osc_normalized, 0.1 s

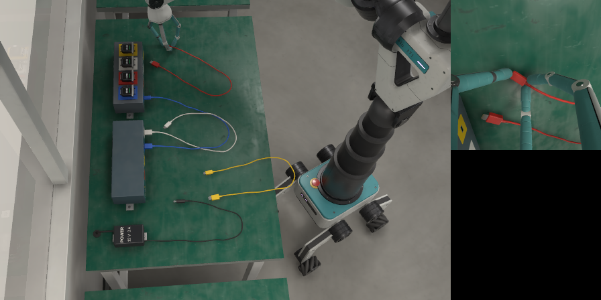R 419 -675 18, -11 19 -97, -49 84 22, 19, tips 0 -30 199, 8 4 199, -8 4 199. Base. Camera 941 398 1544, -28 -35 -89, -85 52 6

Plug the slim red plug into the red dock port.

[0.000, -0.003, 0.004, -0.068, -0.038, -0.001, 0.96, 0.000, 0.000, 0.000, 0.000, 0.000, 0.000, 0.000, 0.000, 0.000, 0.000, 0.000, 0.000]
